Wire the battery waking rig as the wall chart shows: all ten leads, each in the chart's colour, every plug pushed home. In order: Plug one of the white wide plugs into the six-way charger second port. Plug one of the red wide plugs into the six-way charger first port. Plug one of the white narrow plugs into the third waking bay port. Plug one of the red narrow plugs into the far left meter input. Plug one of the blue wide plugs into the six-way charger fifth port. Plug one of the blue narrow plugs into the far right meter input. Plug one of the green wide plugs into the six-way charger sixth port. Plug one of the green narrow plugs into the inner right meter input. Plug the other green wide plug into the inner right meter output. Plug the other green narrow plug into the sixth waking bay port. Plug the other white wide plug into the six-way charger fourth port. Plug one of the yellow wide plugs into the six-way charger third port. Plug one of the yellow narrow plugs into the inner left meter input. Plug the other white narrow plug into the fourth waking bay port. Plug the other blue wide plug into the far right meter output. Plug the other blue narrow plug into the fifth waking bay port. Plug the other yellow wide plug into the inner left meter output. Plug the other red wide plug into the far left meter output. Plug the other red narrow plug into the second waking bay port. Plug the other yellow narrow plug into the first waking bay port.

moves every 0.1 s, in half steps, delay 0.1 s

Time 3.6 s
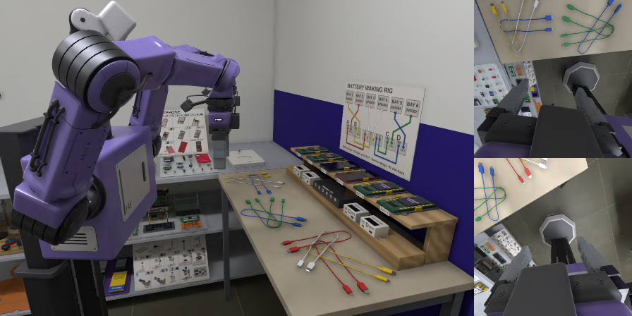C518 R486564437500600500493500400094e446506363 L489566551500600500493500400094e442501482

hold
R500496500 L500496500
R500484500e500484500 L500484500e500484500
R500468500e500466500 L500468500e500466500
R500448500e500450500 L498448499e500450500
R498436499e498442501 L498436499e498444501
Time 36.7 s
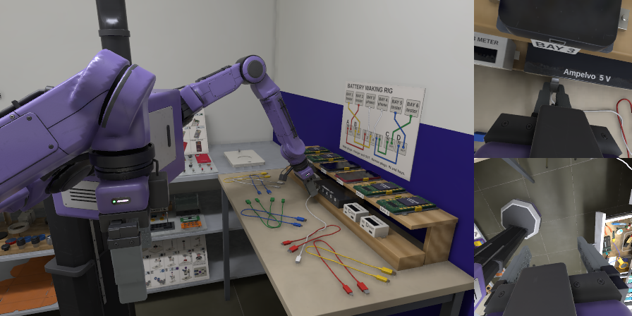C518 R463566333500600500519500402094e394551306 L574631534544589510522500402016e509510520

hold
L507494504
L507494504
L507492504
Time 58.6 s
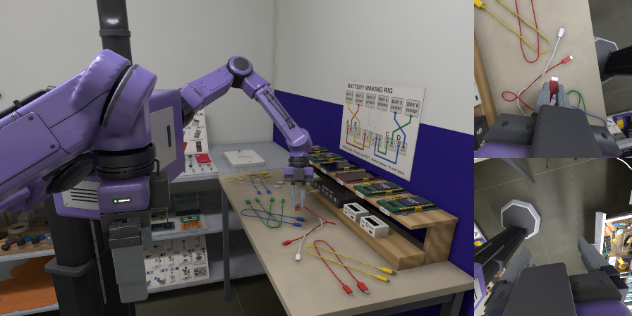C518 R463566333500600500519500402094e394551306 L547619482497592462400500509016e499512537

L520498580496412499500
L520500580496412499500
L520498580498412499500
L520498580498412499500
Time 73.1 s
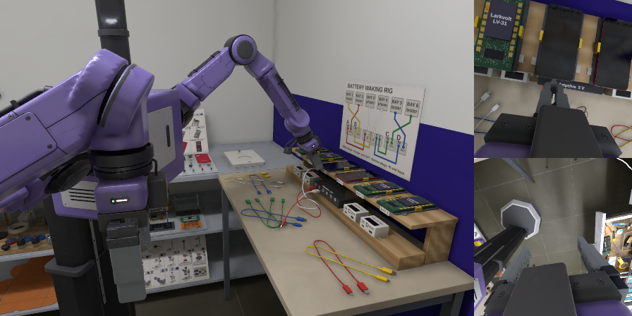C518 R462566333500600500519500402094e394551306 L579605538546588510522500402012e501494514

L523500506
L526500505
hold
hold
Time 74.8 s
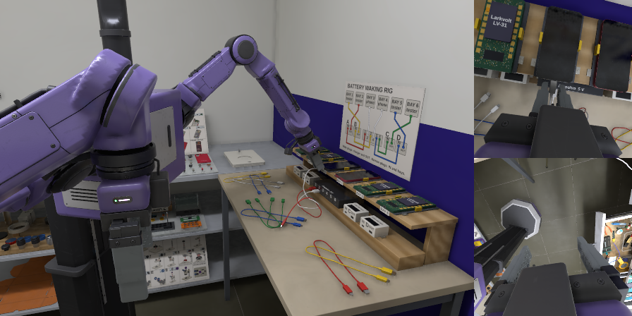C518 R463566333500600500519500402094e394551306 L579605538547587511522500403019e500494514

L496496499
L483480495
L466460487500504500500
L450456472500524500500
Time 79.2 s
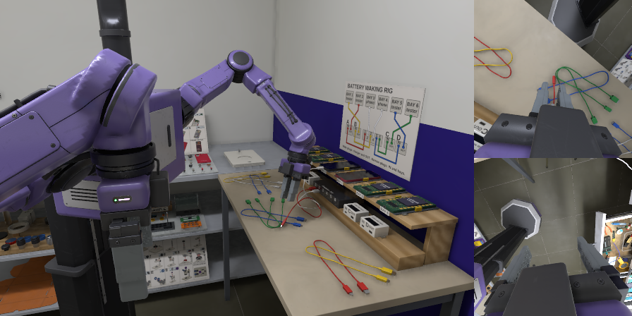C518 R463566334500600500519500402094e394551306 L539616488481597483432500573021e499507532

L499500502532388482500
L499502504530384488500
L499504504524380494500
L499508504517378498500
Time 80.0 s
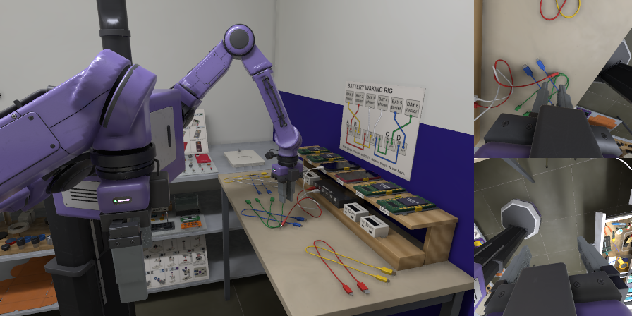C518 R463566333500600500519500402094e394551306 L538617489500600500413500450021e499489500

L499518504500378500500
L499520504500380500500
L497522503500382500500
L498522501500386500500
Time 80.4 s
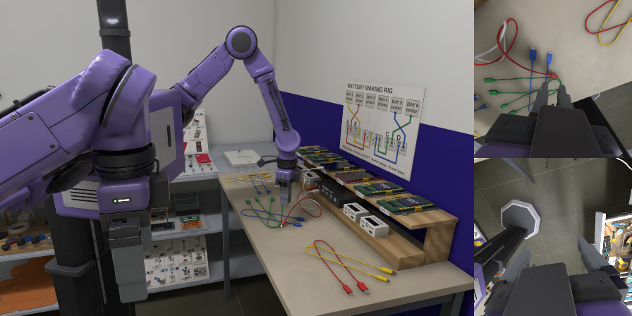C518 R463566333500600500519500402094e394551306 L538621490500600500465500406021e501490492

L498522501500390500500
L498520501500396500500
L498520501500402500500
L499520502500408500500
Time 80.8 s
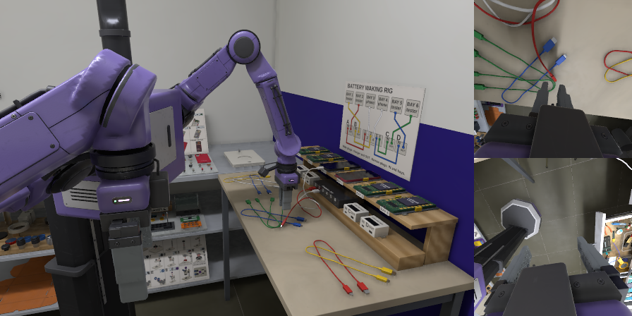C518 R463566333500600500519500402094e394551306 L537624490500600500527500404021e503492485

L499520502500416500500
L500520500500426500500
L500514500500448500500
hold
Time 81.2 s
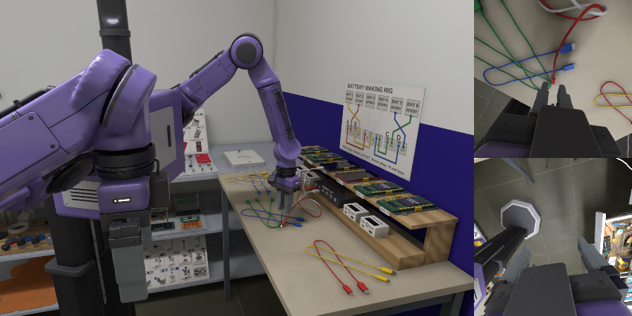C518 R463566333500600500519500402094e394551306 L537627490500600500567500426021e504495481

hold
hold
hold
L500524500500500500497
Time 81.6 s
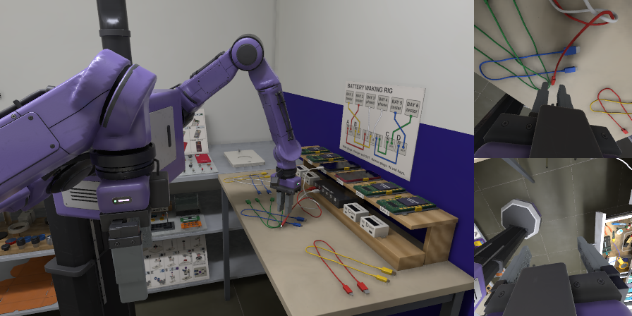C518 R463566333500600500519500402094e394551306 L537628490500600500573501432021e505496480

L501548498
L499562498
L501558498
L500538500
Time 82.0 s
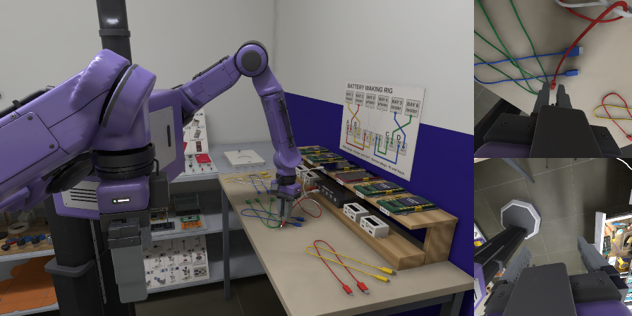C518 R463566333500600500519500402094e394551306 L537635490499600500573501432018e508501481

hold
hold
hold
hold
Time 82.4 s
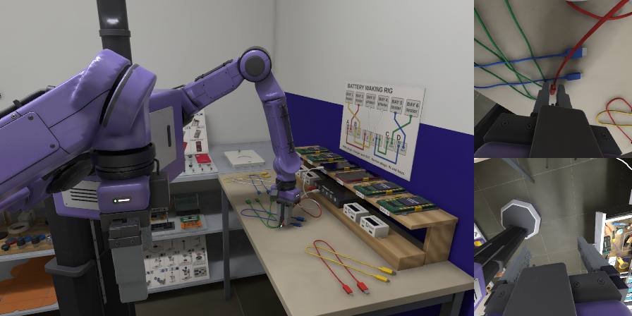C518 R463566333500600500519500402094e394551306 L537638490500600500573501432018e510504481

L500500500500500500482
hold
hold
hold
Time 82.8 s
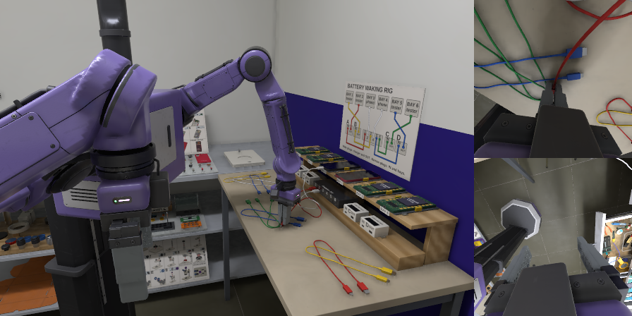C518 R463566333500600500519500402094e394551306 L537638490500600500573501432007e510504482

hold
hold
L499476502
L500448506500504500500
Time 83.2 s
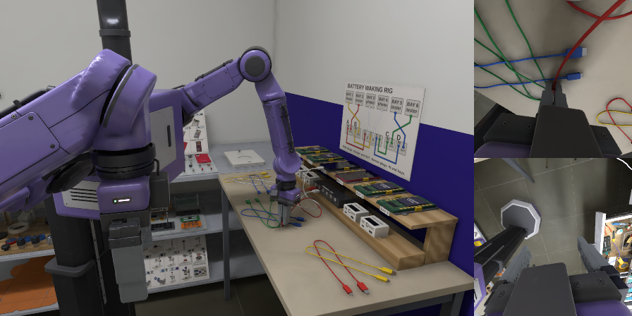C518 R463566333500600500519500402094e394551306 L537638490500600500573501432007e510504481

L499420527498520499500
L495410548498540501500
L495418571497560503500
L495436586499574504500
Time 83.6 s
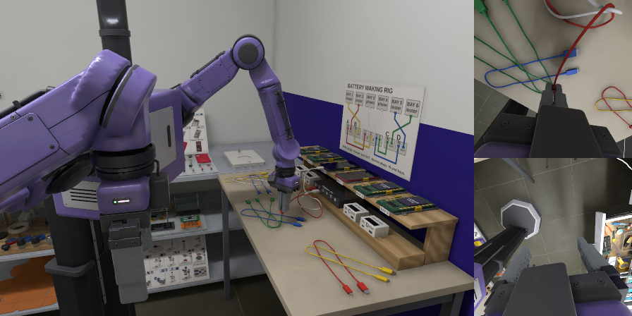C518 R463566333500600500519500402094e394551306 L537626494500600500564500423007e505496484

L498454593498580506500e477472570
L502468592498584506500
L507478589500586506500
L509486588501586504500
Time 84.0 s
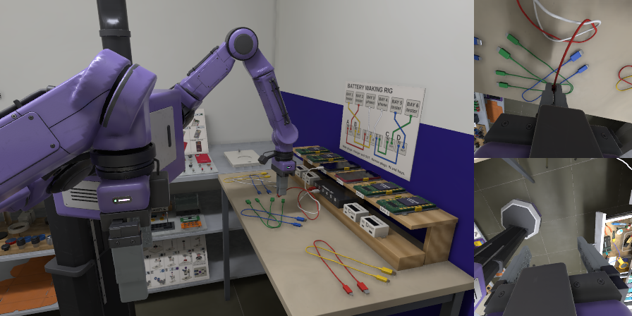C518 R463566333500600500519500402094e394551306 L537618509497600499524499403007e501490496

L514494585501586504500
L517500583501586504500
L521504582503586505500
L522508580503586503500
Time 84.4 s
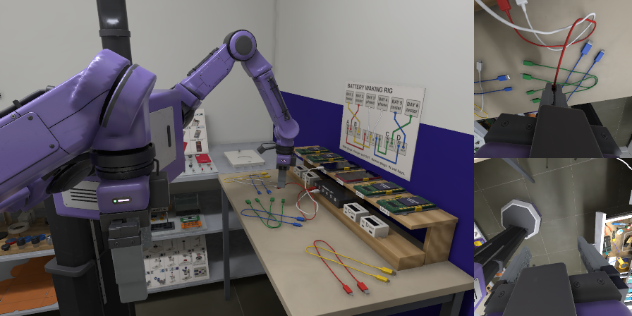C518 R463566333500600500519500402094e394551306 L539617522494600501475499403007e500491508

L524510579503586503500
L524512579503586503500
L526514580505586504500
L526518580505584504500
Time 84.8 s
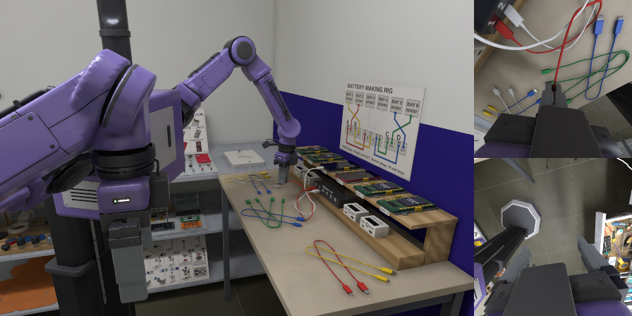C518 R463566333500600500519500402094e394551306 L543619535494600505432499426007e499495518

L530522581506584502500
L531528583506584502500
L535536586506584500500
L538546583504580499500
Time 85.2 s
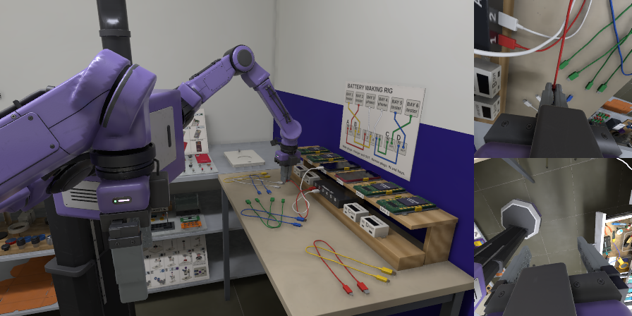C518 R463566333500600500519500402094e394551306 L548623549496599510406499466007e499502528

L536560574504570499500
L530570558502556499500
L519570538502536499500
L509560519502518499517
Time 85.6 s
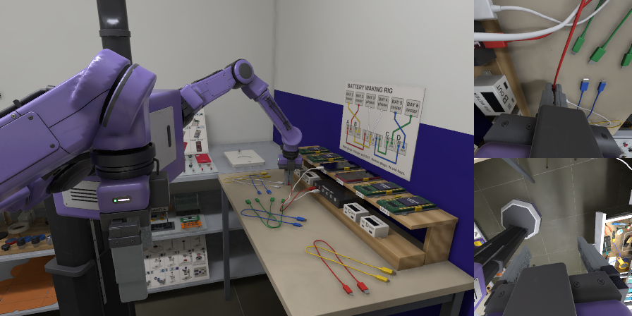C518 R463566333500600500519500402094e394551306 L553632560500599513400499504007e499514537

L504538507
hold
hold
L501502498
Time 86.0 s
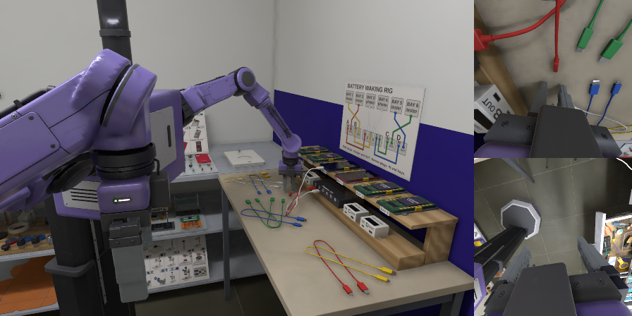C518 R463566333500600500519500402094e394551306 L554639562501599514400499509024e501520539

hold
L500500500
L500488500
L500474500
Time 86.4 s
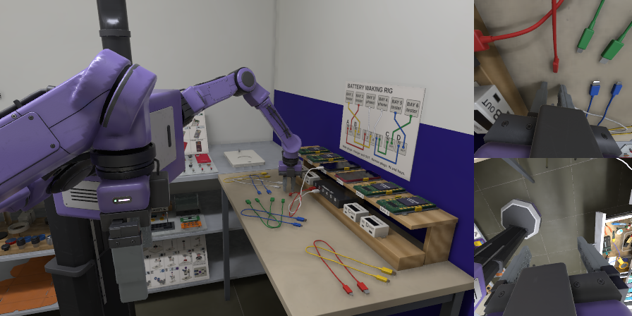C518 R463566333500600500519500402094e394551306 L554639562501599514400500509024e501520539

L500452500
L501434498
L500428500
L500434500
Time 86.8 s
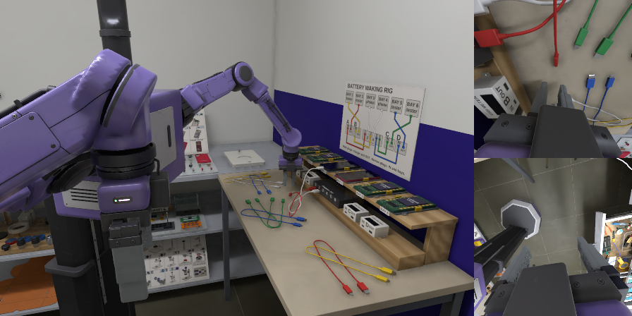C518 R463566333500600500519500402094e394551306 L554631562501599514400500509024e499516539

L498456499
L500476500
hold
hold
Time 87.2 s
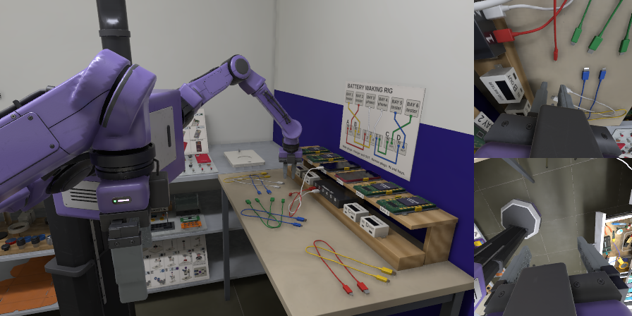C518 R463566333500600500519500402094e394551306 L554624562501599514400500509024e496510539

hold
hold
L501498498498476499496
L501496498498452499500
L500496494496428499500
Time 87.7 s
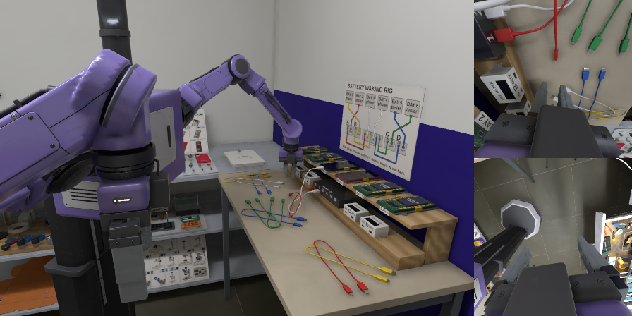C518 R463566333500600500519500402094e394551306 L554624562501599514400500507024e496510538

L500496492496414499500
L499498487494402498500
L500498485493396496500
L500500484491388494500
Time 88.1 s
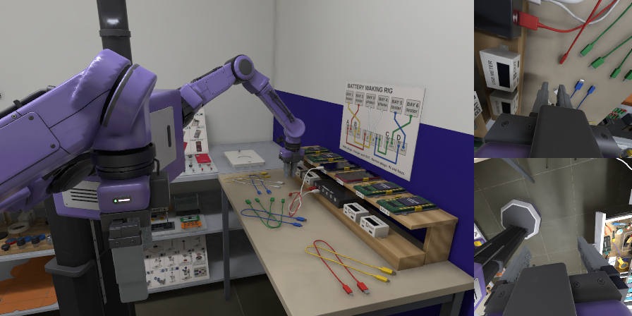C518 R463566333500600500519500402094e394551306 L554623561496599511407500463020e500510534

L501500482492384492500
L501502480492378490500
L501504480494376490500
L500504477495374488500
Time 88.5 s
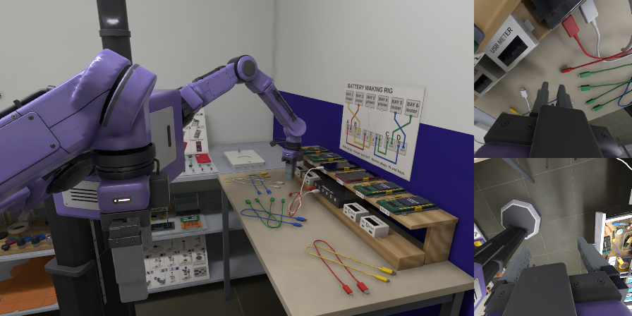C518 R463566333500600500519500402094e394551306 L554623558496600503448501414020e502509531

L499506479497372487500
L499506479502372486500
L499508479504372486500
L499508479505374489500
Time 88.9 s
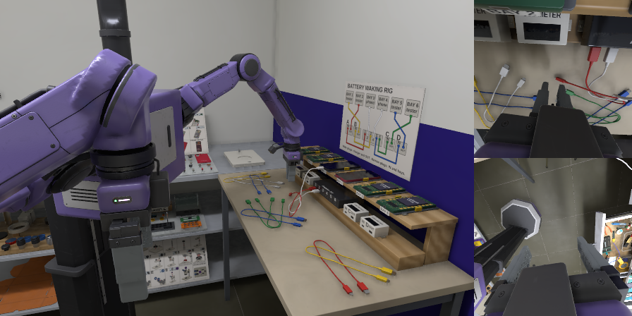C518 R463566333500600500519500402094e394551306 L554624554502600501518500402020e504507525

L499510479507376489500
L501510482506382491500
L500510484508386494500
L500510485507394496500
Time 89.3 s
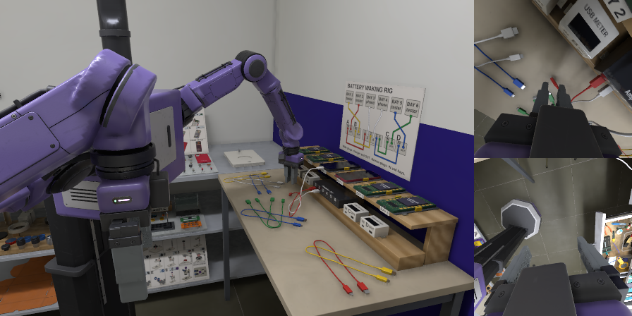C518 R463566333500600500519500402094e394551306 L554626551505600507577501437020e509506514

L499510487507400498500
L501508490505410497500
L500508492504420499500
L499506496502444501500
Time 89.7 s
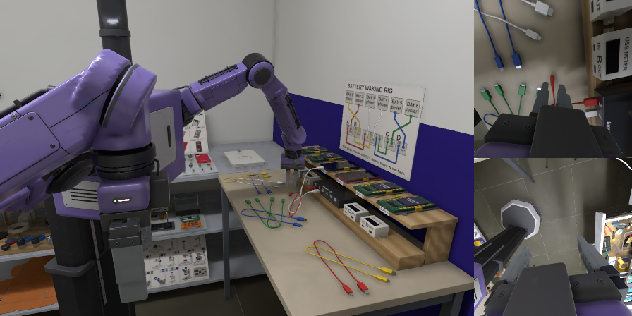C518 R463566333500600500519500402094e394551306 L554627549501599513599500489020e514510502

hold
hold
hold
hold
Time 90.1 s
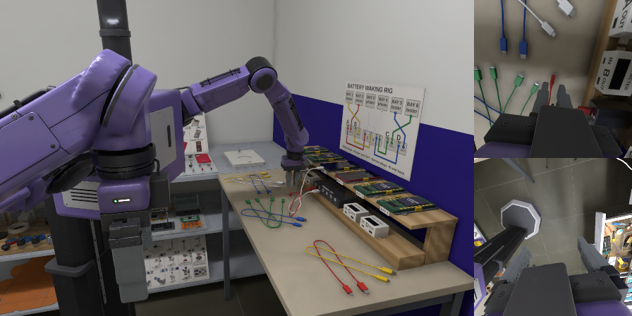C518 R463566333500600500519500402094e394551306 L554628548498599514599500514020e515513499

hold
L500522500490508497497
L499544502482512497497
L499560504482512497500
L499556504488508499500
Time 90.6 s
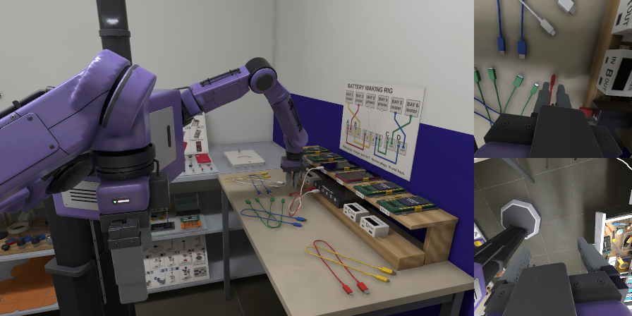C518 R463566333500600500519500402094e394551306 L554631548499599510599500511017e515514502

L499538502
hold
hold
L501500498
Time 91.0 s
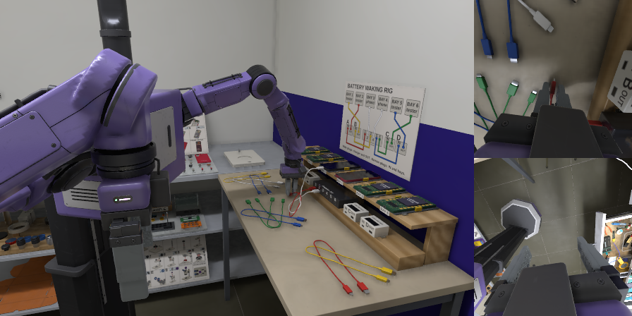C518 R463566333500600500519500402094e394551306 L554638549499600505600500508017e516519508

L500502500
L500502500498500499483
hold
hold
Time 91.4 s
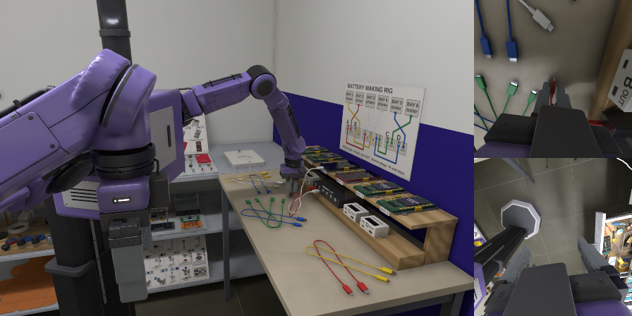C518 R463566333500600500519500402094e394551306 L554638549499600505600500507007e516519508

hold
hold
hold
L500474506
L501448511503504505500
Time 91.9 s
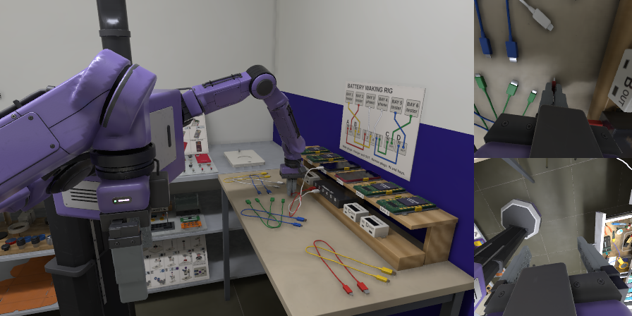C518 R463566333500600500519500402094e394551306 L554638548500600504600500507007e516519508

L500420516507518519500
L498410522515536537500
L499412527521550551500
L499420533528556557500
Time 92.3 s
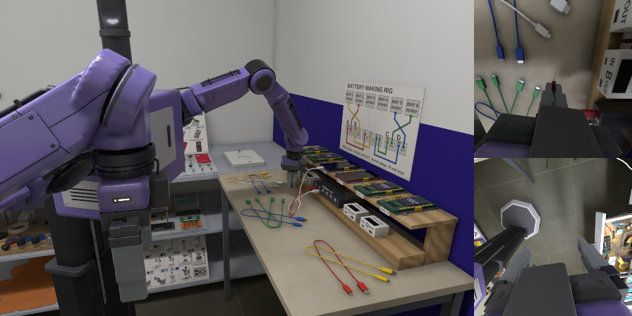C518 R463566333500600500519500402094e394551306 L554628551493599507600507499007e515514505

L500432537532560558500
L499440541535562555500
L499448543540564552500
L500454546543566549500
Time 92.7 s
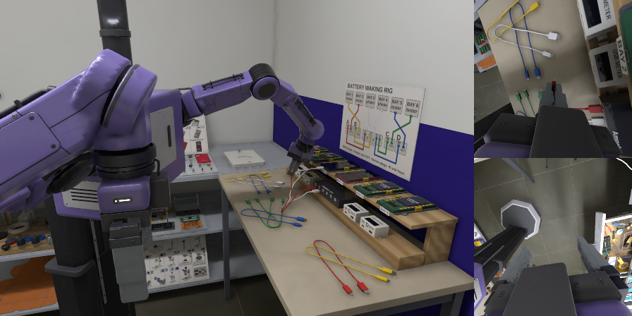C518 R463566333500600500519500402094e394551306 L554616556468590529588540472007e517519497

L500460548546566546500
L501466550547566542500
L500472552548568538500
L500476554548568536500
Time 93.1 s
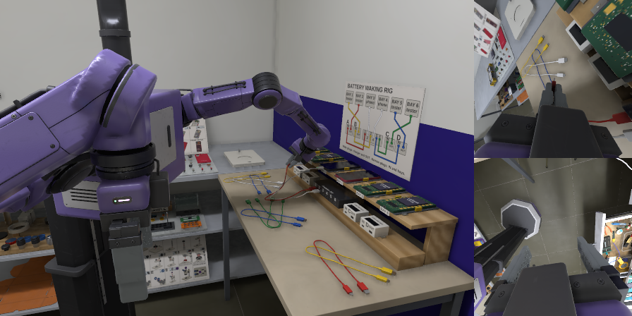C518 R463566333500600500519500402094e394551306 L554609564464570561560568458007e519525486

L499478558551570533500
L498482560552570529500
L500486562553570527500
L501486565552570522500
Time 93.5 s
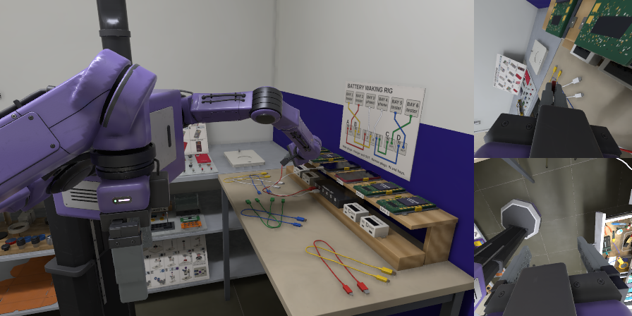C518 R463566333500600500519500402094e394551306 L553605574482544588530588463007e518535472

L505488572552570520500
L511490575551568518500
L525498575542558513500
L539504569530544510500
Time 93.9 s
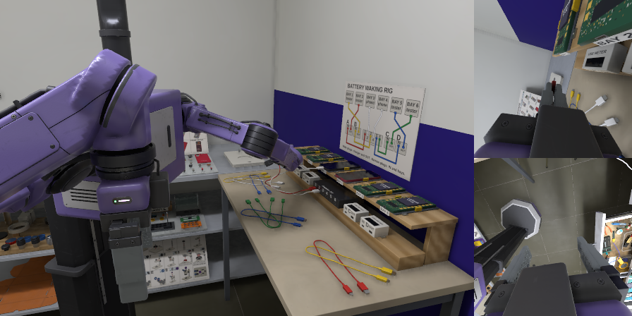C518 R463566333500600500519500402094e394551306 L554603586514515598507598484007e511562463

L548510552517528505500
L546514535
L535512518
hold
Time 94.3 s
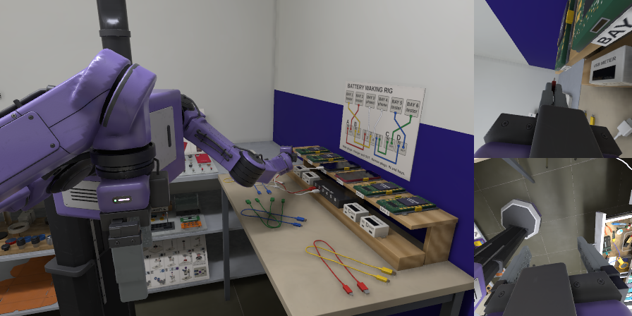C518 R463566333500600500519500402094e394551306 L560604595532503595501600496007e504581471

hold
hold
hold
hold
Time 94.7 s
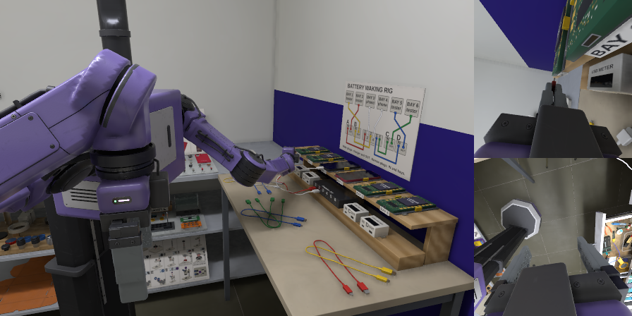C518 R463566333500600500519500402094e394551306 L563605596533503594501600496007e504582473

hold
L504500501
L510500503
L514500504
L515500504
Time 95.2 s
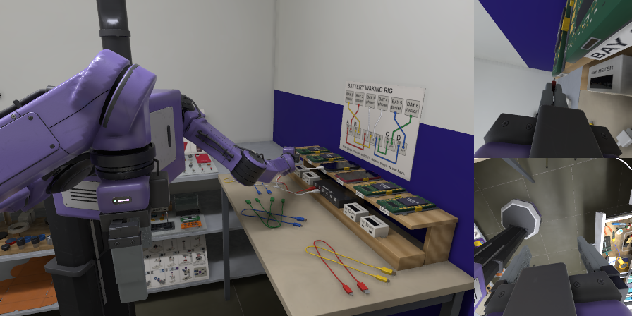C518 R463566333500600500519500402094e394551306 L564605596533503594501600497007e505582474

L517500505
L517500505
L515500504
hold
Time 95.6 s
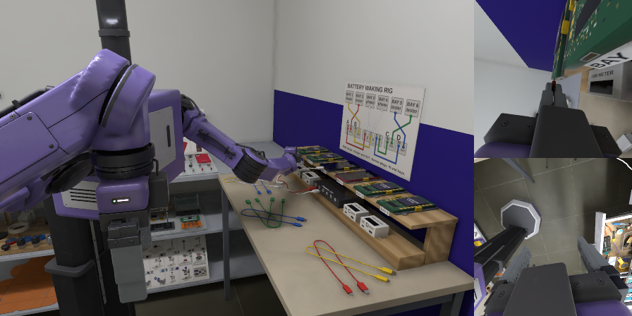C518 R463566333500600500519500402094e394551306 L565605597532503595501600496007e506580475

L514500504
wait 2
L515500504
L519500505
L521500506
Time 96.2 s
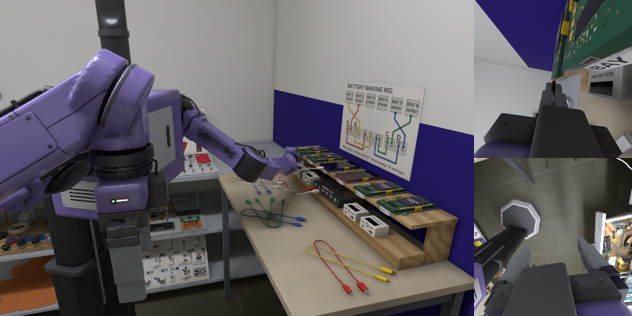C518 R462566333500600500519500402094e394551306 L565605597532503595501600496007e507579476

L525500507
hold
hold
hold
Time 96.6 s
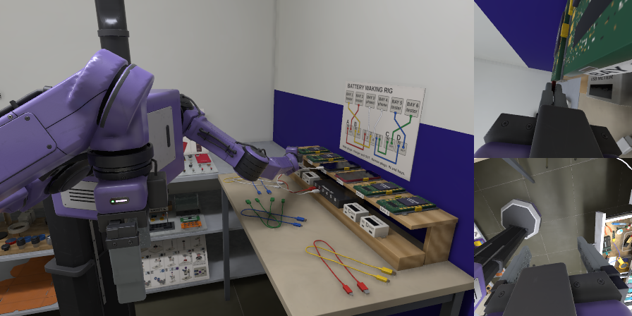C518 R462566333500600500519500402094e394551306 L566605597531503595501600496007e507579477

hold
L508500502
L498500501
L496500501
L496500499
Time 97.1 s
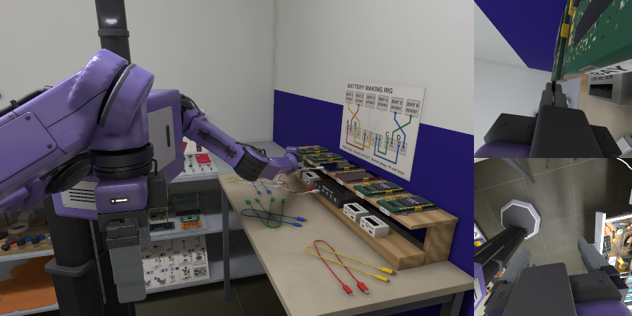C518 R463566333500600500519500402094e394551306 L566605597532503595501600496007e507579476

hold
hold
hold
L496500499500500500510
L496500499500500500507
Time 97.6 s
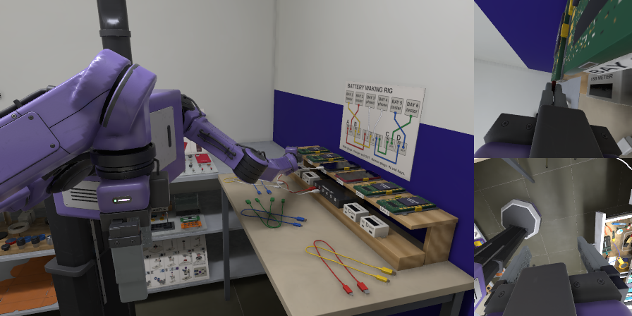C518 R463566333500600500519500402094e394551306 L566605597533503594501600496007e506580476

R500500500
hold
L500500492
R500500500 L497500481
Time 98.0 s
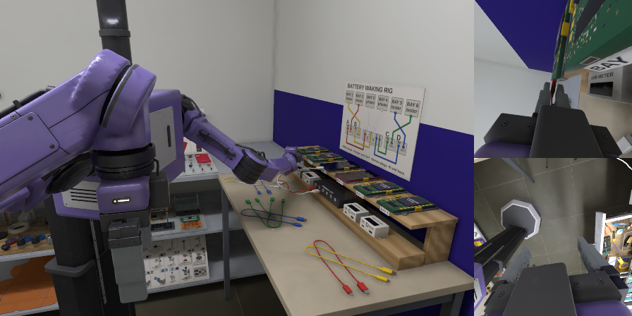C518 R463566333500600500519500402094e394551306 L566605597533503594501600496014e506581476

L492498467
L487498457
L483490462501490498508
L480482476498474493500
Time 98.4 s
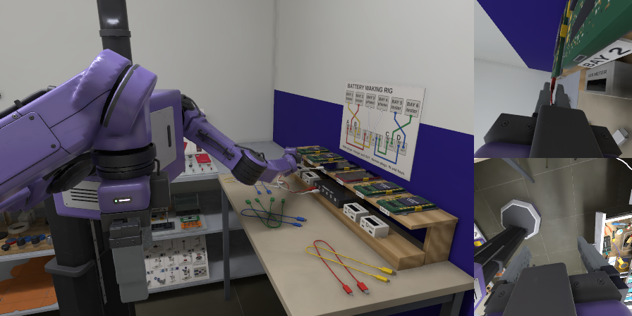C518 R463566333500600500519500402094e394551306 L565605593533503594501600496014e505580472

L479474492492458490500
L479470501484450489500
L481470503476448489500
L481470503466450489500
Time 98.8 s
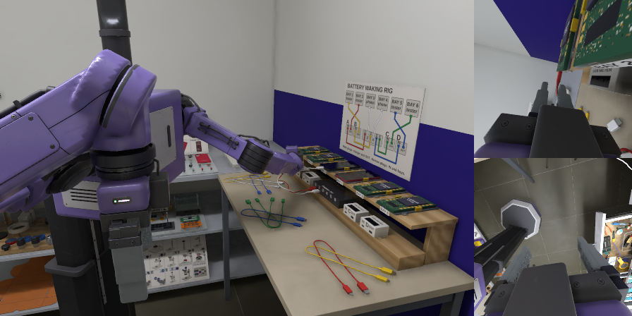C518 R463566333500600500519500402094e394551306 L561601590516505599506600494022e511568470

L482472505456454488500
L486476507447460488500
L490480508440468486500
L494484507434476482500
